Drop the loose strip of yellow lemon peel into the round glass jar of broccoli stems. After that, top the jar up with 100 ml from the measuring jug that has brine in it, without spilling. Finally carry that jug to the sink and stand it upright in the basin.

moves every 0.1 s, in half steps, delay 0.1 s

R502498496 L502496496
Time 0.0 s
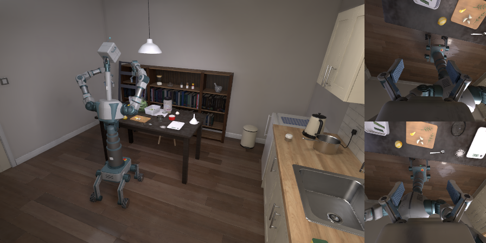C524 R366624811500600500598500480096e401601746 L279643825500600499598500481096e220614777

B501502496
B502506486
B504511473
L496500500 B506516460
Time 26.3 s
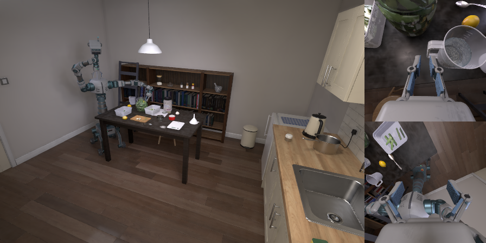C524 R227624867500600500422500438096e154601882 L360732977467570437410498544020e307676999

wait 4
L498494502
hold
L498496500
hold
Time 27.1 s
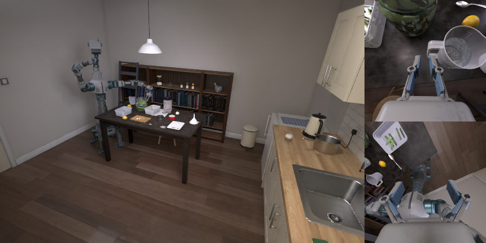C524 R227624867500600500422500438096e154601882 L360731977467570437410498544020e307676999

hold
L492500497
L485504493
L479512484500498500500
L477518480
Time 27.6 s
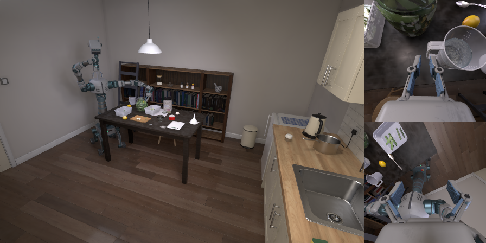C524 R227624867500600500422500438096e154601882 L359732976467570437410497544020e306676999

L480522478
L482522477
L484520477
L487518481
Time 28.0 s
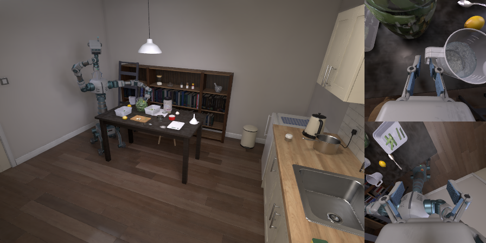C524 R227624867500600500422500438096e154601882 L355738972468570437410497543020e306676999

L491512487
L493506491
hold
hold
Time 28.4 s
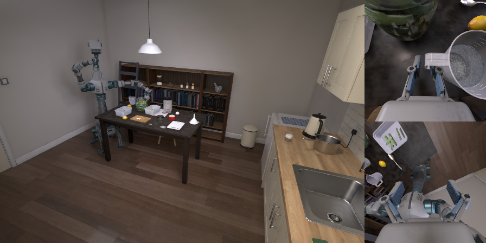C524 R227624867500600500422500438096e154601882 L353741968468570437410497543020e307677999

L496496500500500498480
hold
hold
hold
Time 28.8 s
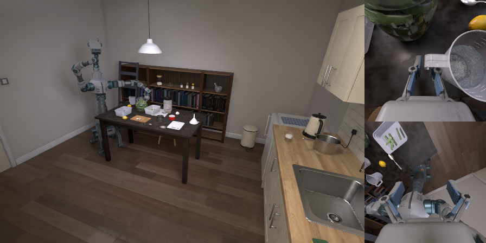C524 R227624867500600500422500438096e154601882 L353742968468571437410498543010e307677999

hold
L498496502500500500500
hold
hold
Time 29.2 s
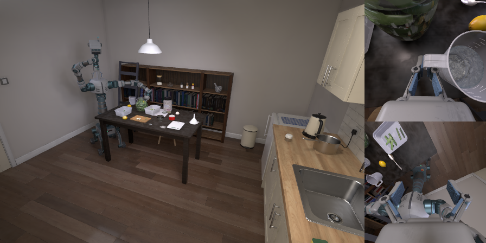C524 R227624867500600500422500438096e154601882 L353742968468571437410498543006e307677999

hold
hold
hold
hold
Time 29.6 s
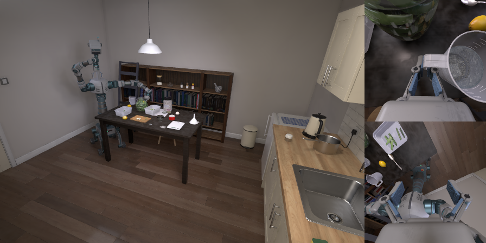C524 R227624867500600500422500438096e154601882 L353742968468571437410497543006e307677999

hold
hold
hold
L498490502
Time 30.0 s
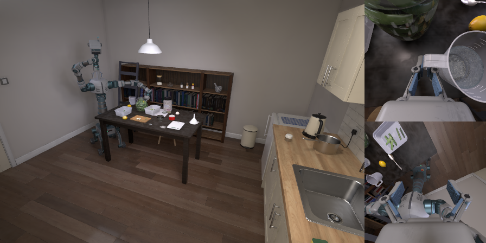C524 R227624867500600500422500438096e154601882 L353742968468571437410497543006e307677999

L498482502
L496470500
L496460500
L496446502
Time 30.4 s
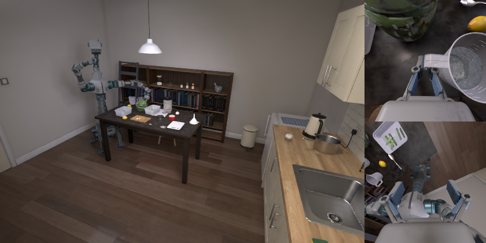C524 R227624867500600500422500438096e154601882 L353739968469571437410499543006e306676999

L496434502
L498426502500498502500
L502422502500494502500
L508424505500490502500
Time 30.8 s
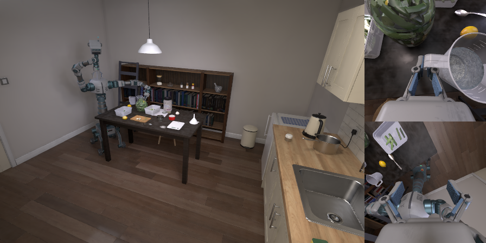C524 R227624867500600500422500438096e154601882 L353727969469571436409499542006e305676999

R496498502 L514426505500486502500
L520430506500482502500
L523434508500478502500
L531442510502472504500
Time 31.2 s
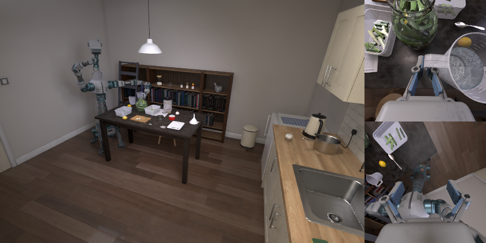C524 R227624868500600500422500438096e154601882 L357712970476571433406499533006e303675999

L537450513500470504500
L543456515500468502500
L547460520500466502500
L548462522500466502500
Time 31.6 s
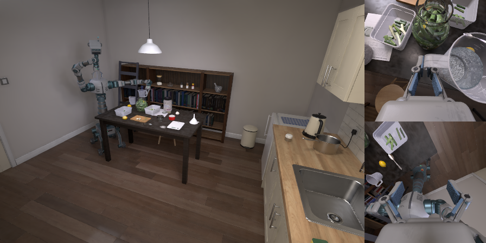C524 R227624868500600500422500438096e154601882 L367701973492571430400498508006e302674999

L550466522500466502500
L551474516500468502500
L550484508500468502500
L548492496500466502500
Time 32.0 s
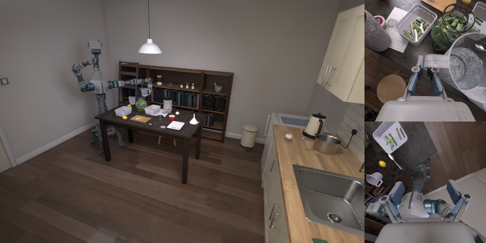C524 R227624868500600500422500438096e154601882 L379696976510570430401497484006e303673999

L547498484500466502500
L542506471500468502500
L537514465500468502500
L531518460498472502500
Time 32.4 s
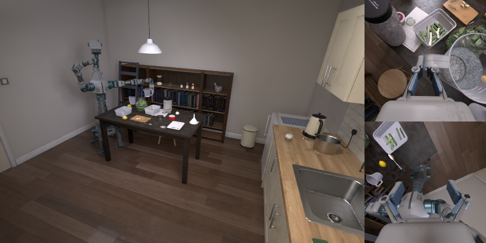C524 R227624868500600500422500438096e154601882 L389697973525571434407497462006e306673999

L523516460498478502500
L517514465500482502500
L512510473500484502500
Re508502501 L508504481498490502500e512492479
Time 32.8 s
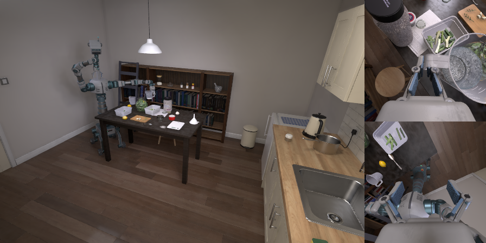C524 R227624867500600500422500438096e154601882 L395702965536571439416497446006e309672999

L503500488498494502500
hold
L494496500
hold
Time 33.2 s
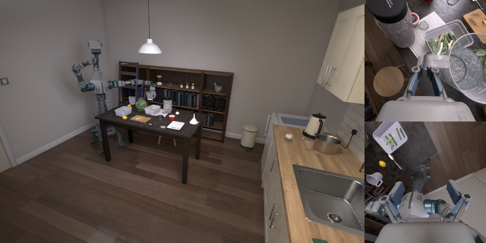C524 R227624867500600500422500438096e154601882 L397704962540571441419496441006e310671999

hold
L494492500498500504500
hold
L494490500
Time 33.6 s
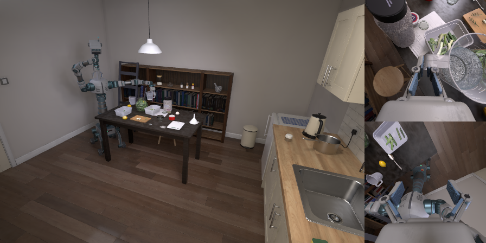C524 R227624868500600500422500438096e154601882 L397704962539571441419496441006e310671999

L494488500500500498500
L492484497502498494500
L488478495505498492500
L483470491507498490500
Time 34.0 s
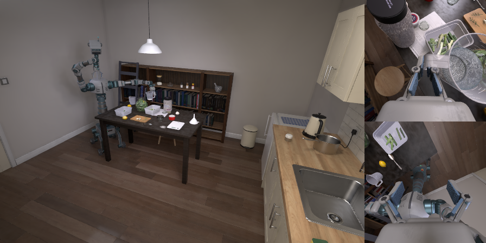C524 R227624868500600500422500438096e154601882 L397703962541571442419499441006e310671999

L481464489509496487500
L479462486509498483500
L475460486511500483500
L473460484513500483500
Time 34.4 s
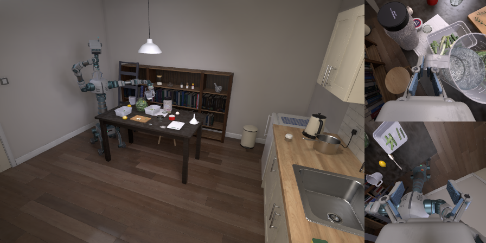C524 R227624867500600500422500438096e154601882 L394697959550569449421512440006e309671999

L473458482511500481500
L471458482511500481500
L471462484513500483500
L473464484511500485500
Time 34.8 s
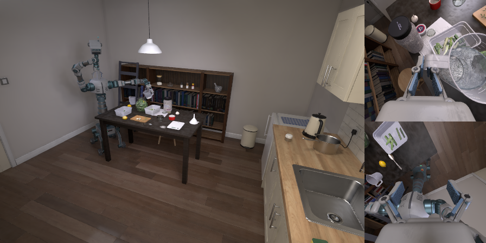C524 R227624867500600500422500438096e154601882 L389690955561566456425531442006e309670999

L477468486509500485500
L483474491509500487500
L486482493509500489500
L488486495507500490500
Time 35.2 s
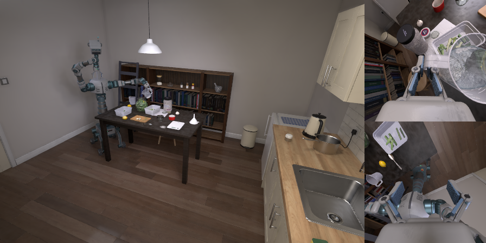C524 R227624867500600500422500438096e154601882 L385684952570561463430546446006e310670999

L490488497507500490500
L492488497505500492500
L490488497505500492500
L490488497507500490500
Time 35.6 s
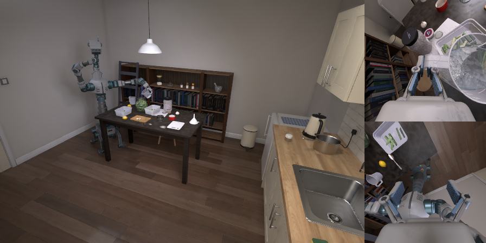C524 R227624868500600500422500438096e154601882 L384683952574558466434554448006e310669999

L492488497507500490500
L490488495507500492500
L490488497507500492500
L490488497505500490500
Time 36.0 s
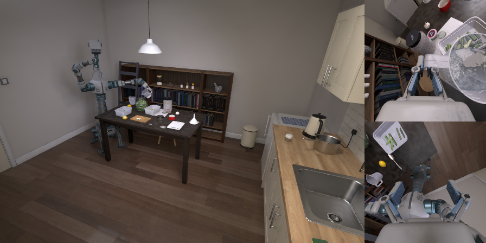C524 R227624868500600500422500438096e154601882 L383682951578554469438561451006e310669999

L490488497505500490500
L490488497507500492500
L490488495504500494500
L490490495502500494500
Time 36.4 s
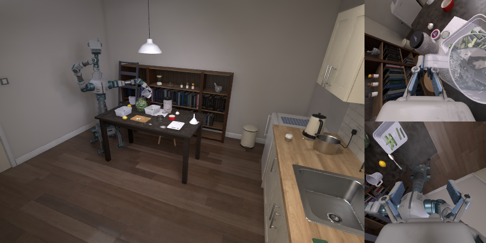C524 R227624868500600500422500438096e154601882 L382680950582550472443568455006e310669999

L492490497502500496500
L494492500502500498500
hold
hold
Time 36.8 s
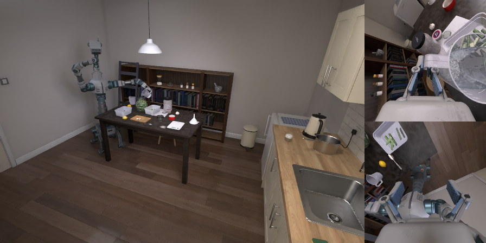C524 R227624868500600500422500438096e154601882 L381680949584548473445571457006e311669999

L496492502500500500500
hold
hold
L496494500
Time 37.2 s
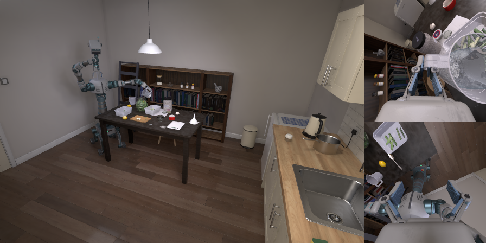C524 R227624868500600500422500438096e154601882 L381679949584548473445572457006e311669999

hold
L496496500498500502500
L498496502496500504500
L500498506493500508500
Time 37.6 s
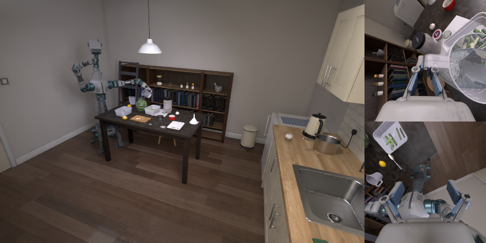C524 R227624867500600500422500438096e154601882 L381680949583548473445571457006e311669999

L502502506491500511500
L505504508487500515500
L507506509484500521500
L507508511482500523500
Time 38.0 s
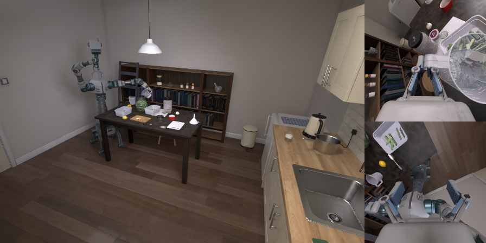C524 R227624868500600500422500438096e154601882 L382681950579553470440564452006e310669999

L509510511482500523500
L511514513482500523500
L515520515482500523500
L519526517482500523500
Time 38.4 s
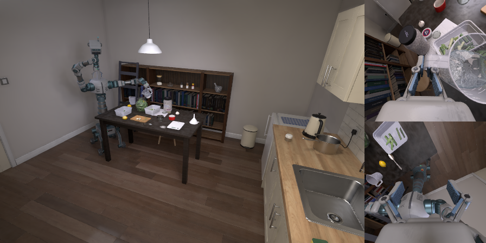C524 R227624868500600500422500438096e154601882 L385685953569562462430545445006e309670999

L521532520482500525500
L522534522482500525500
L522534522482500525500
L521532520482500523500
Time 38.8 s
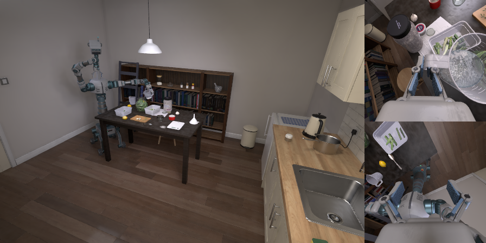C524 R227624868500600500422500438096e154601882 L391693957557568454423524441006e309671999

L519530517482500523500
L517526515484500521500
L513520513487500517500
L507512511491500513500
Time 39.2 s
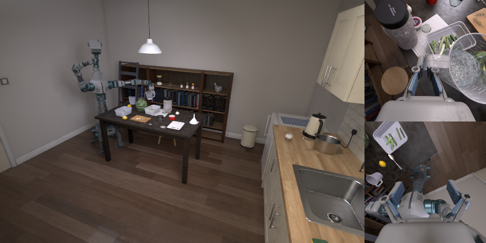C524 R227624868500600500422500438096e154601882 L396701960545570445421504439006e309672999

L502504506493500510500
L498500502
hold
L496494502498500502500
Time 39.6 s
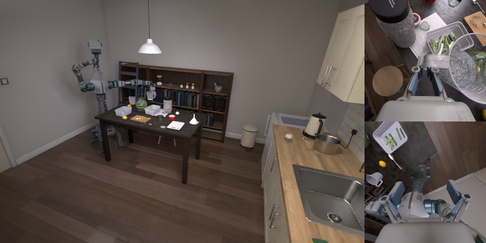C524 R227624868500600500422500438096e154601882 L398704962541570442421495439006e310672999

L496492502e504492496
hold
hold
hold
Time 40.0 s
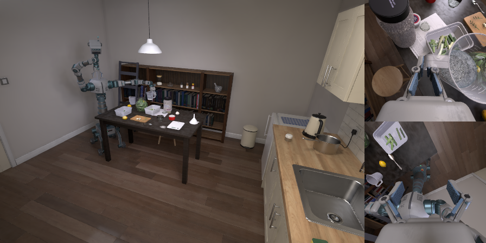C524 R227623868500600500422500438096e154600882 L398704962541570441421495439006e310671999

hold
hold
L494490500
hold
